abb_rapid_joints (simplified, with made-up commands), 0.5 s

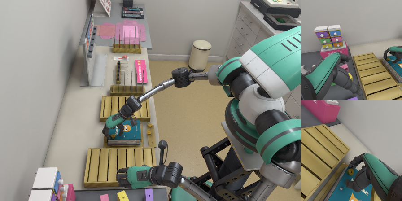R joints 58 40 -63 82 42 -59 38, 613 -191 36, -2 0 -100, 100 7 -2, 42, tips 13 15 123, 23 72 127, 6 72 126, -10 40 64, -22 39 59. L joints 31 24 -14 107 44 -78 37, 547 114 171, 1 -56 -83, -100 0 -1, 96, tips 15 12 123, 21 -106 124, 4 -106 125, -13 -107 122, -28 -104 102. Torso joints 300. Base. Camera 640 631 1001, -18 -73 -65, -98 16 9
T_ROB_R: MoveAbsJ [58.4,39.9,-62.8,82.5,42.2,-59.0,38.4], v10, fine, tool0;
T_ROB_R: g_MoveTo 41.6;
T_ROB_R: Set_thumb [12.9,15.4,122.9];
T_ROB_R: Set_index [22.8,72.3,127.0];
T_ROB_R: Set_middle [6.1,71.6,125.6];
T_ROB_R: Set_ring [-10.0,40.1,63.9];
T_ROB_R: Set_little [-21.6,39.2,58.7];
T_ROB_L: MoveAbsJ [30.8,24.0,-13.7,107.4,44.1,-77.5,37.3], v10, fine, tool0;
T_ROB_L: g_MoveTo 96.0;
T_ROB_L: Set_thumb [15.0,12.0,123.1];
T_ROB_L: Set_index [21.1,-105.7,124.2];
T_ROB_L: Set_middle [4.0,-106.2,125.3];
T_ROB_L: Set_ring [-12.6,-106.9,121.5];
T_ROB_L: Set_little [-28.1,-104.4,102.2];
Set_torso [300.2];
Set_base [0.0,0.0,0.0];

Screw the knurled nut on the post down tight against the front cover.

T_ROB_R: MoveAbsJ [64.4,37.2,-63.6,62.6,88.5,-56.0,-39.2], v200, fine, tool0;
T_ROB_R: g_MoveTo 30.4;
T_ROB_R: Set_thumb [15.4,24.1,123.8];
T_ROB_R: Set_index [23.8,69.3,126.0];
T_ROB_R: Set_middle [6.1,68.6,125.6];
T_ROB_R: Set_ring [-10.0,40.1,65.9];
T_ROB_R: Set_little [-21.4,39.3,59.5];
T_ROB_L: MoveAbsJ [30.8,23.9,-13.7,107.3,44.0,-77.5,37.2], v10, fine, tool0;
Set_base [0.1,0.0,0.0];
